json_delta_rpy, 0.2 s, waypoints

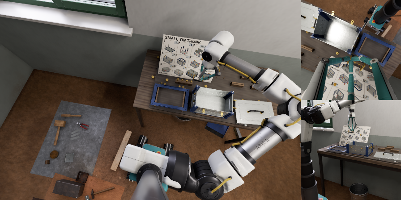R 564 -163 255, -2 -5 -100, 1 100 -5, 1, tips 0 -9 199, 5 4 198, -4 4 198. Base. Camera 44 9 1050, 34 11 -93, 29 -96 0

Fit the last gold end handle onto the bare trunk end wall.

{"arm": {"position": {"x": -24.0, "y": 5.6, "z": -10.1}, "rotation": {"roll": -2.2, "pitch": -2.9, "yaw": -26.0}, "grip": 0.02, "thumb": {"thumb_x": 0.0, "thumb_y": 13.6, "thumb_z": -5.4}, "index": {"index_x": -10.1, "index_y": -10.8, "index_z": -5.2}, "middle": {"middle_x": 11.9, "middle_y": -11.4, "middle_z": -6.0}}, "base": {"forward": -0.1, "left": 0.0, "turn_left": 0.0}}
